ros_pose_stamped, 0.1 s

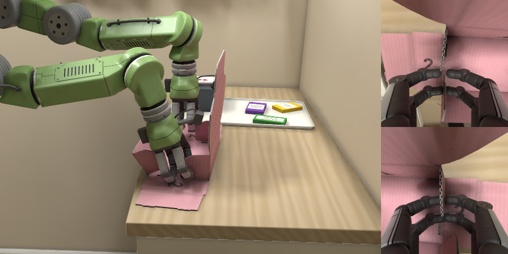R 566 -128 7, 35 7 -93, 0 -100 -8, 0, tips 18 -8 129, 18 6 130, -18 5 129, -18 -5 128. L 555 85 36, 5 0 -100, -5 -100 0, 7, tips 18 10 128, 18 -13 128, -18 -8 129, -18 7 129. Base. Camera 643 -1129 481, -6 94 -34, 100 7 3
right_pose: {position: {x: 0.5663, y: -0.1278, z: 0.0073}, orientation: {x: -0.983, y: 0.006, z: -0.180, w: 0.038}}
right_gripper: {position: 0.0000}
right_thumb: {thumb_x: 0.0182, thumb_y: -0.0077, thumb_z: 0.1294}
right_index: {index_x: 0.0184, index_y: 0.0065, index_z: 0.1295}
right_middle: {middle_x: -0.0184, middle_y: 0.0054, middle_z: 0.1287}
right_ring: {ring_x: -0.0184, ring_y: -0.0049, ring_z: 0.1284}
left_pose: {position: {x: 0.5550, y: 0.0849, z: 0.0356}, orientation: {x: -0.999, y: 0.026, z: -0.026, w: 0.001}}
left_gripper: {position: 0.0068}
left_thumb: {thumb_x: 0.0184, thumb_y: 0.0097, thumb_z: 0.1277}
left_index: {index_x: 0.0184, index_y: -0.0131, index_z: 0.1278}
left_middle: {middle_x: -0.0184, middle_y: -0.0082, middle_z: 0.1292}
left_ring: {ring_x: -0.0184, ring_y: 0.0073, ring_z: 0.1288}
base: {forward: 0.0000, left: 0.0000, turn_left: 0.000}

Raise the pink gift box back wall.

right_pose: {position: {x: 0.5645, y: -0.1278, z: 0.0007}, orientation: {x: -0.984, y: 0.005, z: -0.173, w: 0.039}}
right_thumb: {thumb_x: 0.0183, thumb_y: 0.0083, thumb_z: 0.1174}
right_index: {index_x: 0.0184, index_y: -0.0175, index_z: 0.1120}
right_middle: {middle_x: -0.0184, middle_y: -0.0176, middle_z: 0.1106}
right_ring: {ring_x: -0.0184, ring_y: 0.0180, ring_z: 0.1103}
left_pose: {position: {x: 0.5559, y: 0.0844, z: 0.0354}, orientation: {x: -0.999, y: 0.027, z: -0.026, w: 0.001}}
left_gripper: {position: 0.0000}
left_thumb: {thumb_x: 0.0184, thumb_y: 0.0061, thumb_z: 0.1255}
left_index: {index_x: 0.0184, index_y: -0.0065, index_z: 0.1236}
left_middle: {middle_x: -0.0184, middle_y: 0.0020, middle_z: 0.1227}
left_ring: {ring_x: -0.0184, ring_y: -0.0023, ring_z: 0.1222}
